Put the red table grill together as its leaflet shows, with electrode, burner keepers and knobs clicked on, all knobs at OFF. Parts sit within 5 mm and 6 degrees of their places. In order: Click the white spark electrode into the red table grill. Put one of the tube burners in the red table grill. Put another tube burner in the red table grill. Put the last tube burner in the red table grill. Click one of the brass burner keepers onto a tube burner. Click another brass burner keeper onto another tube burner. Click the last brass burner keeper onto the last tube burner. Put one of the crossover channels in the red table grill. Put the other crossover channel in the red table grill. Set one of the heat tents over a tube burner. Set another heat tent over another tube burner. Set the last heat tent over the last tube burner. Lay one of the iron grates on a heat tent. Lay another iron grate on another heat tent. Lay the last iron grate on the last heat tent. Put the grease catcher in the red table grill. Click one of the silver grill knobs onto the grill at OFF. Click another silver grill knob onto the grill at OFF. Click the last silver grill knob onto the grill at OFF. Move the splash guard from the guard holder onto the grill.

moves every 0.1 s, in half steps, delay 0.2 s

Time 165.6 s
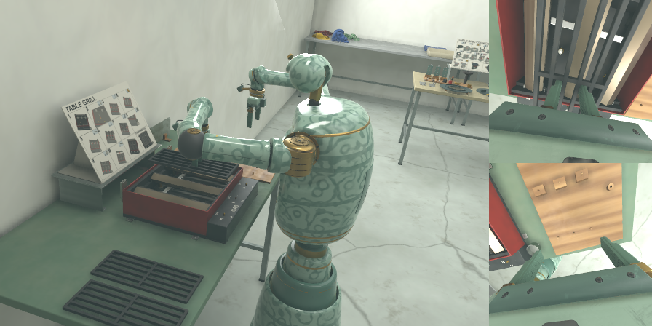C524 R527672737500600500531500595110e596625753 L474682643500600500531500595032e474630568

L512524604e526520601
L513530598e531524598
L513536591e536526594
L509534572e535526576
L505528544e524520548
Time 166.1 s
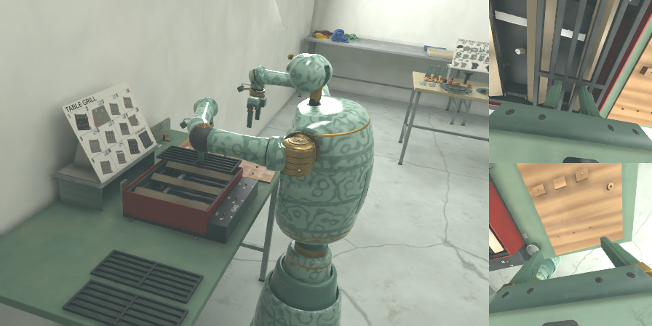C524 R527672737500600500531500595110e596625753 L477692669500600500531500595032e482637595

L502516520e513512522
L501502504500500502500e506504507
Le500498500
hold
hold
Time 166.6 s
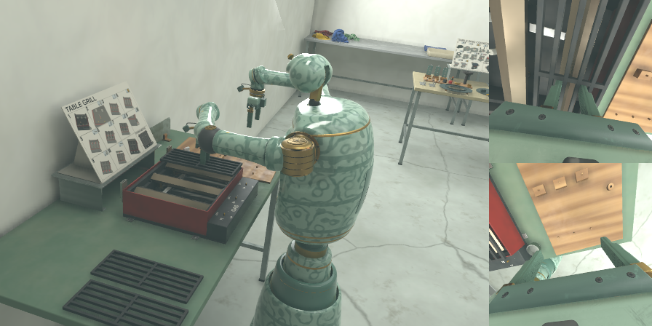C524 R527672737500600500531500595110e596625753 L478696674500600500531500595032e486640601

L498500498501500504500
L496510499
L498514498
L500512500
L502512502
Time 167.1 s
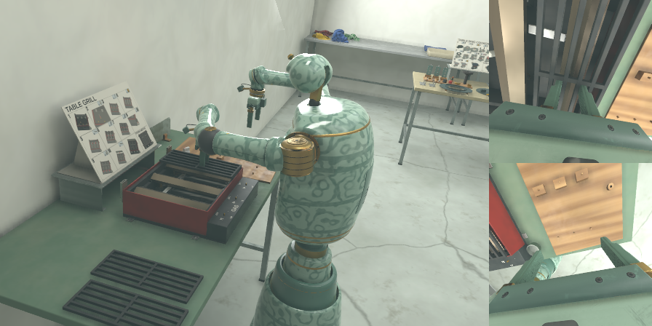C524 R527672737500600500531500595110e596625753 L477699674499600500531500595032e486642601

L503508503502500502500
L503500503
hold
hold
L502504502500500500510
L502504502500500500505
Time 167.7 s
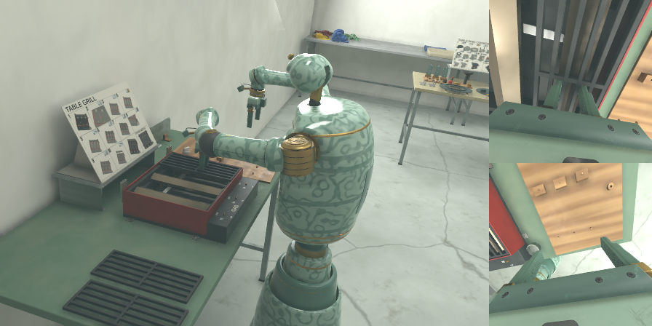C524 R527672736500600500531500595110e596625753 L477702674498600501531499595032e486644602

hold
L502502500
L502498498
L502482498
L499464496
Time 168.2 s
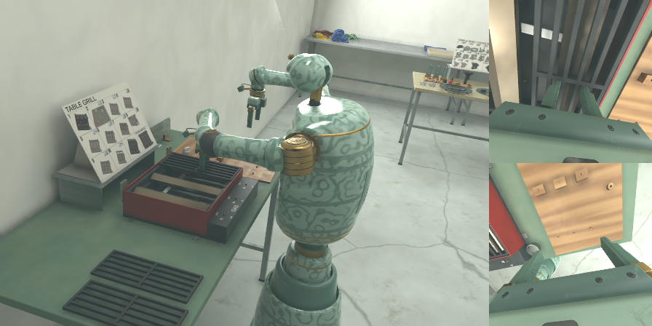C524 R527672737500600500531500595110e596625753 L477703675498600501531500595037e487644602

L498446480
L495438458
L493444430
L493460408
L490474396
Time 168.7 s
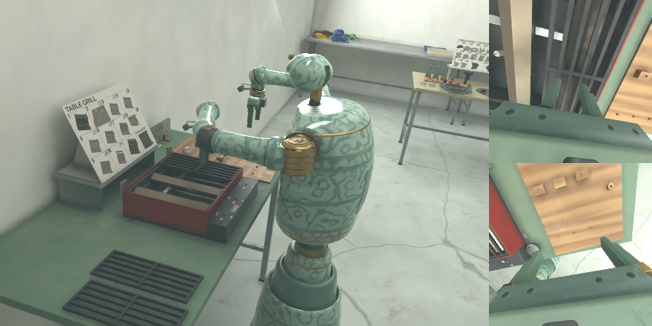C524 R527672737500600500531500595110e596625753 L476691669498600501531499595037e481637593

L489484392
L491492389
L492498387
L490502388
L490506388
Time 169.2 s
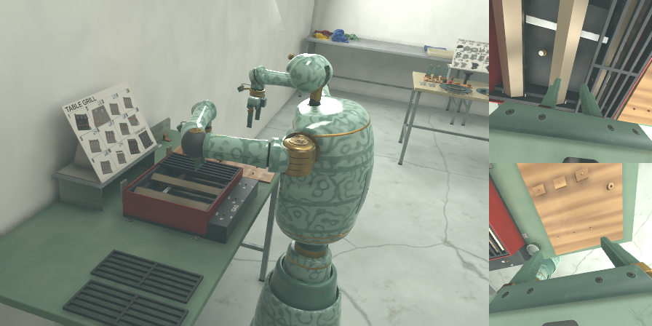C524 R527672737500600500531500595110e596625753 L473686639498600502531499595037e474633565

L491508389
L491510389e520514393
L491512389
L491516389
L491516389
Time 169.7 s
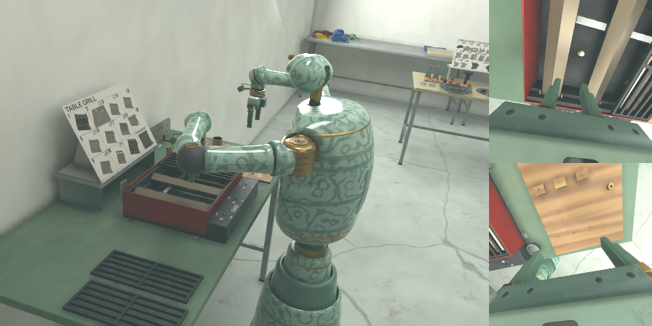C524 R527672736500600500531500595110e596625753 L470688610498600502531499595037e478635537

L491518389500500498500
L493520389
L493522391498498498500
L491522391
L492522393
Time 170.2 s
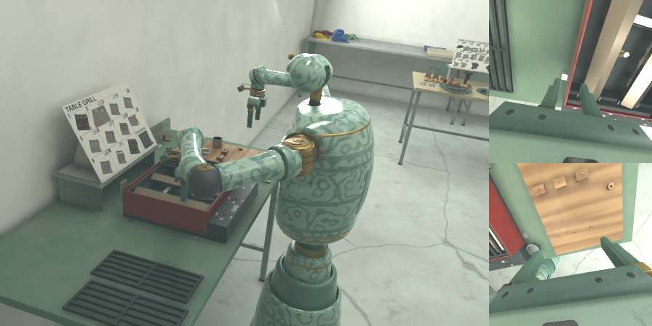C524 R527672736500600500531500595110e596625753 L468693584498600502531499595037e491638512

L492524393
L492526393
L492528393
L492530395
L491534398
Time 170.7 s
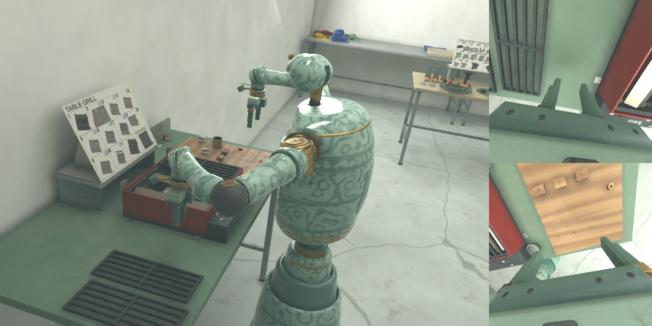C524 R527672736500600500531500595110e596625753 L465699556498600501530499595037e509637496

L491538400500500500500
L492542406
L494544415
L498540441
L497530468
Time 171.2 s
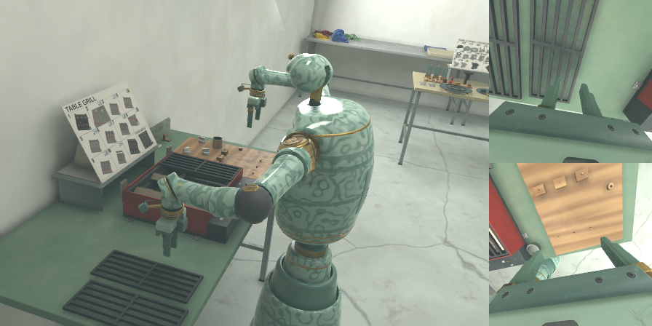C524 R527672736500600500531500595110e596625753 L462710530499600502530499595037e520635489

L499516488
hold
hold
hold
hold
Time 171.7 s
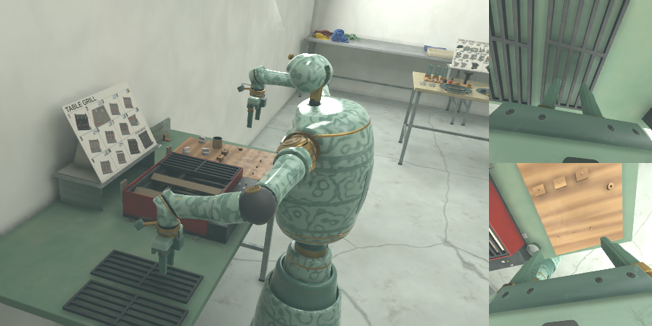C524 R527672736500600500531500595110e596625753 L462715524499600501530499595037e521635489

L488508502
L475518507
L460530513
L450538517
L460540515498500500500
L475538509
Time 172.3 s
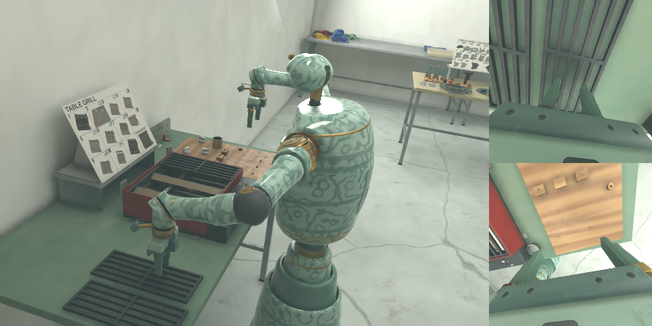C524 R527672736500600500531500595110e596625753 L456720526499600501531499595037e513639493

L484528503
L488516502
L492506502
hold
hold
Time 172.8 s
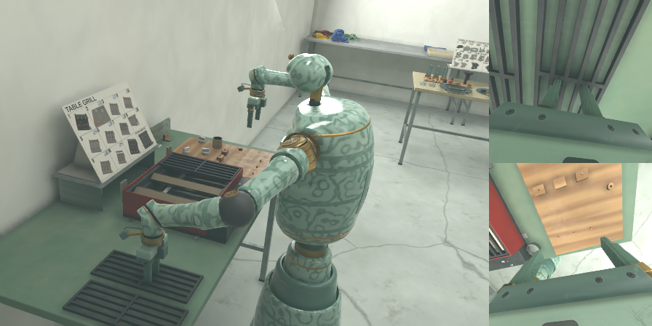C524 R527672736500600500531500595110e596625753 L450727528499600501531500595037e509643497

hold
hold
L498498502500500500463
hold
hold
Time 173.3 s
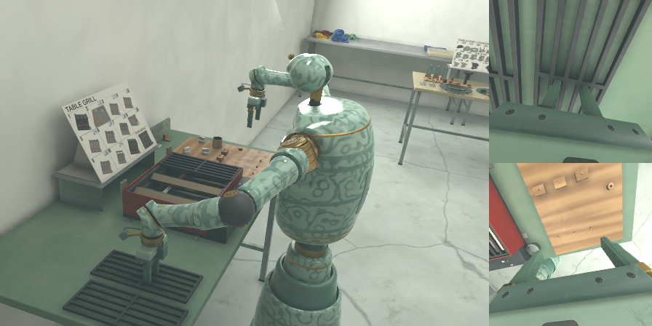C524 R527672736500600500531500595110e596625753 L450728528500600500531500595032e508643497

hold
L498496500
L498480500
L499460504
L499432516
L503408534
L504406558503500503500
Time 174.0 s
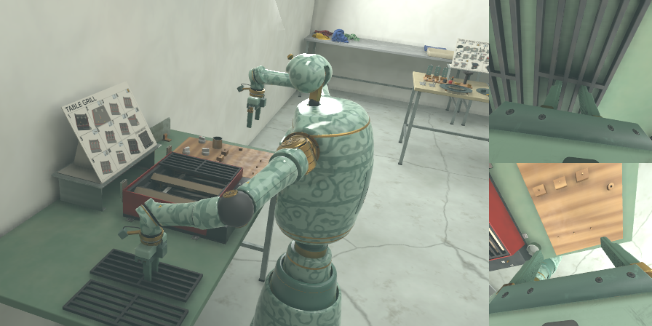C524 R526672736500600500531500595110e596625753 L450722529500600500531500595032e509641496

L503414581
L507428599e468490521
L506436605e459492529
L509444609e451496539
L510450612e450496543
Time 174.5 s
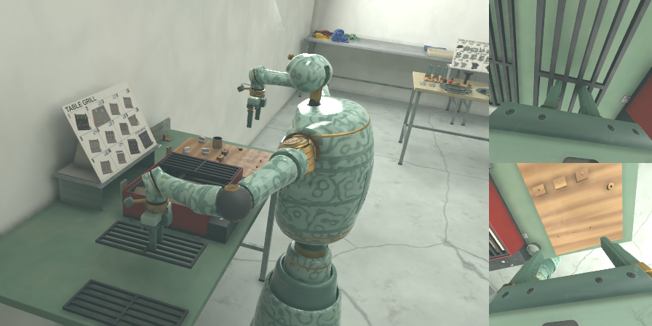C524 R527672736500600500531500595110e596625753 L452703549500600500530500595032e504639500

L510456614e446496552
L510460612e443494561
L512464614e443492567
L510468614e444490575
L510476614e448490581
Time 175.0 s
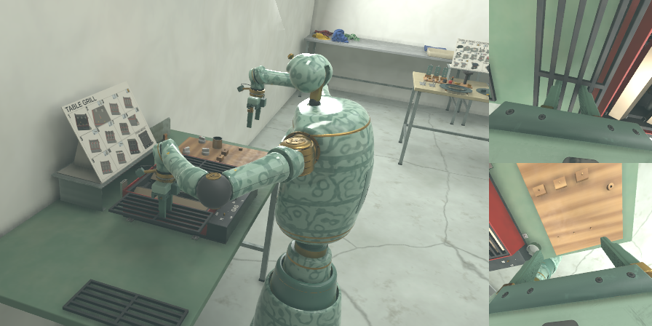C524 R527672736500600500531500595110e596625753 L454694579500600500530500595032e489638515

L512480612e453494588
L513492608e459498588
L511498600e467500587
L507510570e480506561
L504514540e491510535
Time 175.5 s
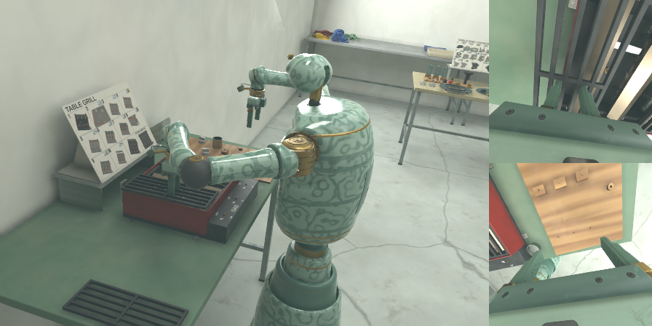C524 R527672737500600500531500595110e596625753 L457693607500600500530500595032e477637538

L503510514e497508513
Le500502502
hold
hold
hold
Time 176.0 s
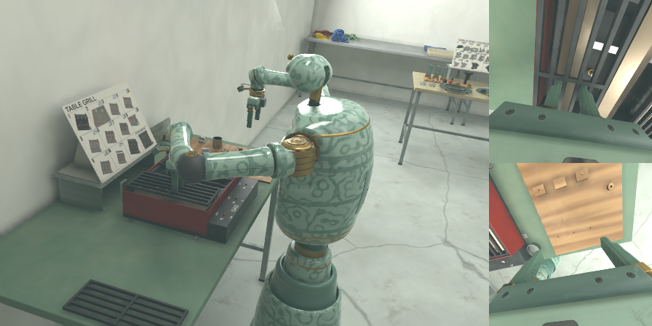C524 R527672736500600500531500595110e596625753 L458696613500600501530499595032e476639542

hold
L498500498
L496508499
L498514500500500502500
L500512500
L502510498
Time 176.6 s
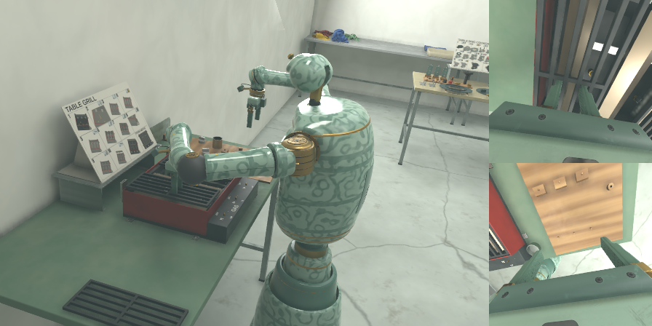C524 R527672736500600500531500595110e596625753 L457699613500600501531499595032e477641543

L499508496
L501502496500500502500
hold
L502498498
hold
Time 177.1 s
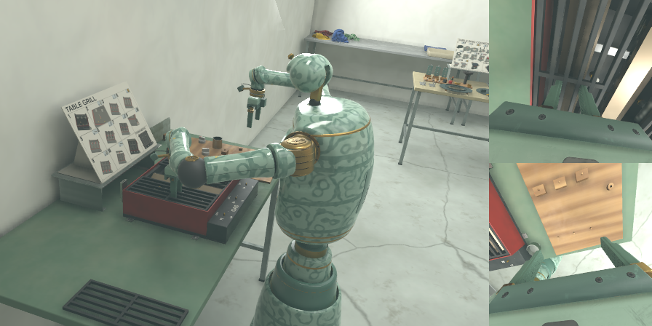C524 R527672737500600500531500595110e596625753 L457702613499600501531499595032e477643542

L502504498500500500510
L502504498500500500505
hold
hold
L502498500
L500482500
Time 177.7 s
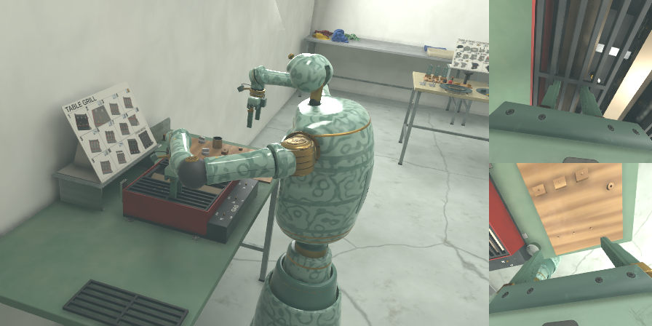C524 R527672736500600500531500595110e596625753 L457703612499600501531499595037e477643542

L499464496
L501446484
L500436463
L500444434
L501460410
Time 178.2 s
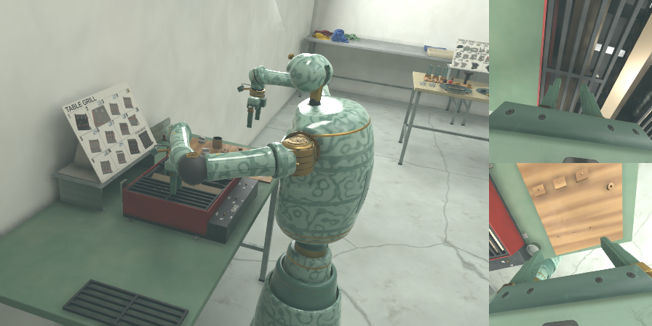C524 R527672737500600500531500595110e596625753 L456693609498600501531499595037e477637538

L500476396
L500486392500500498500
L500498392
L501504391
L501508389
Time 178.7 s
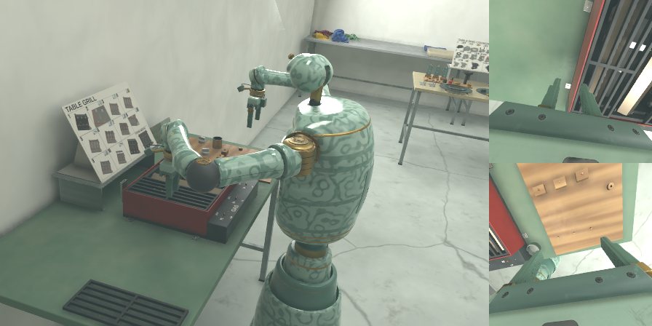C524 R527672737500600500531500595110e596625753 L456687580499600502531499595037e488634516

L499510390
L500514392
L500518394
L502520393
L502520393
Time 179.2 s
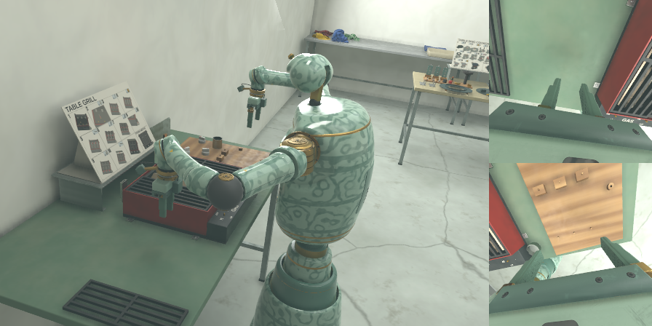C524 R527672736500600500531500595110e596625753 L455691552499600501531499595037e504635499

L500522394
L500524394
L500526396
L500528396
L500530396
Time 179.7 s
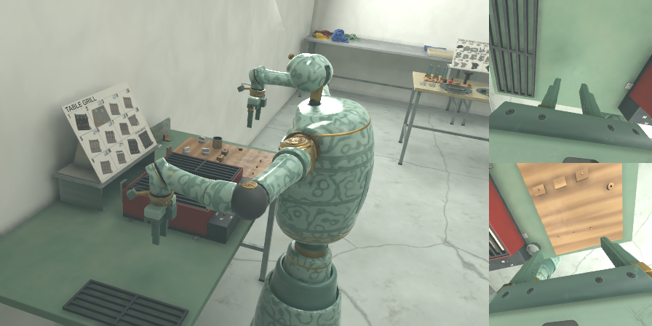C524 R527672736500600500531500595110e596625753 L455697526499600501531499595037e518633490

L501534398
L501536400
L500538402
L501542408
L501544418
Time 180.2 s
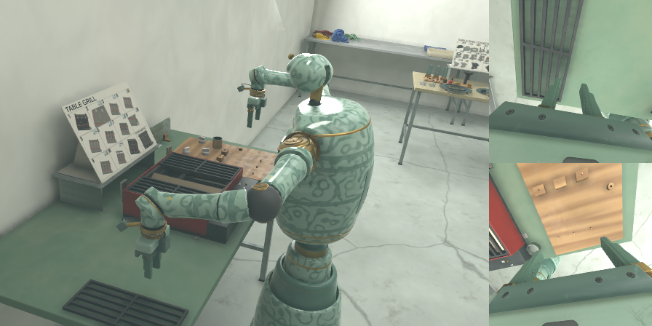C524 R527672736500600500531500595110e596625753 L455707497499600501531499595037e524632488

L500540443
L500532469498500500500
L498516490
L500504498
hold
